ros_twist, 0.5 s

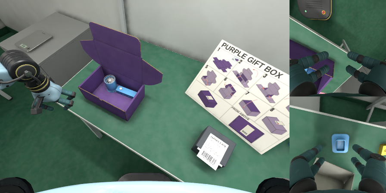R 268 -663 66, 0 0 -100, -95 32 0, 69, tips 19 -43 129, 19 43 130, -19 43 129, -19 -43 130. L 394 329 150, 0 0 -100, -5 100 0, 37, tips 19 27 111, 19 -26 111, -19 -27 111, -19 27 111. Base. Head 0 57. Camera 122 -2 641, 54 0 -84, 0 -100 0

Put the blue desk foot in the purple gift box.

right_twist: {linear: {x: -0.022, y: -0.002, z: -0.086}, angular: {x: 0.00, y: 0.00, z: -0.02}}
right_gripper: {position: 0.053}
right_thumb: {thumb_x: 0.000, thumb_y: 0.015, thumb_z: -0.014}
right_index: {index_x: 0.000, index_y: -0.013, index_z: -0.014}
right_middle: {middle_x: 0.000, middle_y: -0.016, middle_z: -0.014}
right_ring: {ring_x: 0.000, ring_y: 0.014, ring_z: -0.014}
left_twist: {linear: {x: 0.000, y: 0.001, z: 0.000}, angular: {x: 0.00, y: 0.00, z: 0.00}}
left_gripper: {position: 0.038}
left_thumb: {thumb_x: 0.000, thumb_y: 0.000, thumb_z: 0.000}
left_index: {index_x: 0.000, index_y: 0.000, index_z: 0.000}
left_middle: {middle_x: 0.000, middle_y: 0.000, middle_z: 0.000}
left_ring: {ring_x: 0.000, ring_y: 0.000, ring_z: 0.000}
cmd_vel: {linear: {x: 0.000, y: 0.000}, angular: {z: 0.000}}
head: {pan: 0.00, tilt: 0.00}
